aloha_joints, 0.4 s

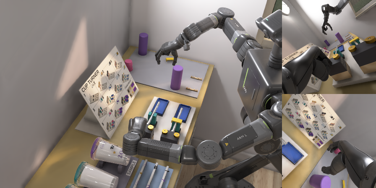R joints 113 84 -103 132 62 -78 61, 393 -357 1025, 0 -7 -100, 98 -20 2, 63, tips 15 8 124, 24 86 126, 6 86 126, -10 40 66, -21 39 60. L joints 68 18 -64 43 133 -82 -90, 536 35 917, -16 -52 -84, 18 82 -55, 0, tips 21 -44 80, 17 -50 125, 6 -43 75, -10 -40 67, -22 -39 60. Torso joints 298. Base. Camera 669 1136 2029, -8 -77 -63, -100 6 6
[1.192, 0.321, -1.121, 0.750, 2.315, -1.438, -1.579, 0.00, 0.021, -0.044, 0.080, 0.017, -0.050, 0.125, 0.006, -0.043, 0.075, -0.010, -0.040, 0.067, -0.022, -0.039, 0.060, 1.971, 1.468, -1.792, 2.305, 1.085, -1.369, 1.062, 0.66, 0.015, 0.008, 0.124, 0.024, 0.086, 0.126, 0.006, 0.086, 0.126, -0.010, 0.040, 0.066, -0.021, 0.039, 0.060, 0.298, 0.000, 0.000, 0.000]

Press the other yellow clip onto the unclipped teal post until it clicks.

[1.180, 0.314, -1.131, 0.738, 2.301, -1.432, -1.589, 0.00, 0.021, -0.044, 0.080, 0.017, -0.050, 0.124, 0.006, -0.043, 0.075, -0.010, -0.040, 0.067, -0.023, -0.039, 0.061, 1.874, 1.709, -1.823, 2.162, 1.072, -1.109, 0.667, 0.66, 0.015, 0.008, 0.125, 0.023, 0.086, 0.126, 0.006, 0.086, 0.126, -0.010, 0.040, 0.066, -0.021, 0.039, 0.060, 0.297, 0.000, 0.000, 0.000]
